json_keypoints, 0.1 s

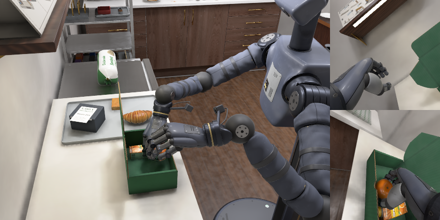R 542 151 59, 0 0 -100, 31 95 0, 53, tips 15 13 124, 21 81 125, 4 80 125, -13 75 122, -27 90 109. L 534 427 298, 64 4 -77, -76 -6 -64, 22, tips 15 -28 125, 21 -65 125, 4 -65 125, -12 -66 122, -28 -68 109. Base. Camera 498 1046 833, 2 -84 -54, -100 -3 1
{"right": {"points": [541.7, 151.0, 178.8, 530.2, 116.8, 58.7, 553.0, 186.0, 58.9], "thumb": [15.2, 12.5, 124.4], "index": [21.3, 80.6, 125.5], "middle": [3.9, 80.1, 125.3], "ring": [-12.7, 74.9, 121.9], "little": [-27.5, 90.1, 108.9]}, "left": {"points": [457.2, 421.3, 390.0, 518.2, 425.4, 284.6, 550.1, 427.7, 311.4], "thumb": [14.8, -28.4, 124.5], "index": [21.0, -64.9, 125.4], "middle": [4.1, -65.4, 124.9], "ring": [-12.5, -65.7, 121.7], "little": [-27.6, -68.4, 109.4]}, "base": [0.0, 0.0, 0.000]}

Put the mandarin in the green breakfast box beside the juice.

{"right": {"points": [541.6, 151.1, 160.2, 532.7, 123.9, 40.1, 550.8, 179.2, 40.4], "thumb": [14.2, 23.5, 123.4], "index": [21.0, 74.4, 124.8], "middle": [4.0, 75.6, 124.5], "ring": [-12.7, 74.7, 121.9], "little": [-27.3, 90.2, 109.0]}, "left": {"points": [456.9, 421.7, 390.0, 518.0, 425.8, 284.7, 549.7, 428.1, 311.4], "thumb": [14.8, -28.6, 123.9], "index": [20.9, -65.1, 125.4], "middle": [4.1, -65.6, 125.0], "little": [-27.5, -68.3, 109.4]}}
